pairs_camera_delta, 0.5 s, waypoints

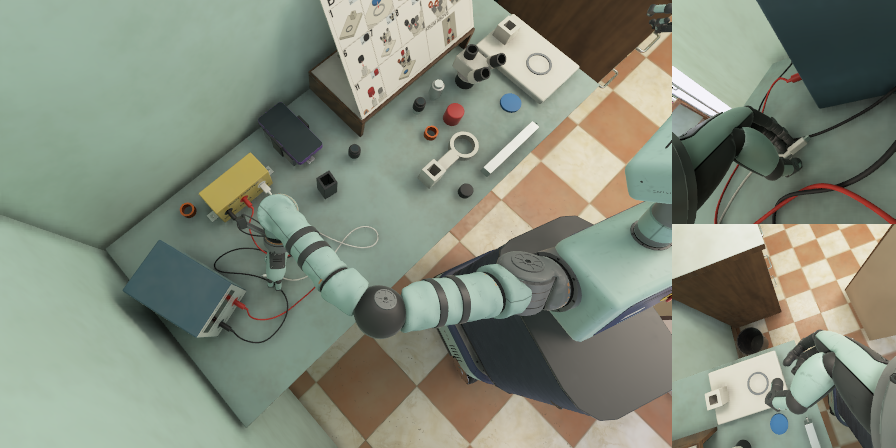R 677 -447 835, -62 -34 71, 70 17 69, 12, tips 14 22 91, 14 56 91, 5 37 62. L -152 120 926, -19 28 94, -11 -96 26, 20, tips 12 -22 104, 18 -55 105, 3 -55 104. Base. Camera 940, 1 -26 -96

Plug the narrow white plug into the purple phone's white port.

R: position x=+0 y=+0 z=+0 rotation rx=+0.0 ry=+0.1 rz=+0.0 grip=+1 thumb thumb_x=+0 thumb_y=+0 thumb_z=+0 index index_x=+0 index_y=+0 index_z=+0 middle middle_x=+0 middle_y=+0 middle_z=+0 | L: position x=-7 y=+3 z=+1 rotation rx=+0.1 ry=+0.0 rz=+0.1 grip=-7 thumb thumb_x=+0 thumb_y=-4 thumb_z=+0 index index_x=+0 index_y=+4 index_z=+0 middle middle_x=+0 middle_y=+4 middle_z=+1 | base forward=+0 left=+0 turn_left=+0.0
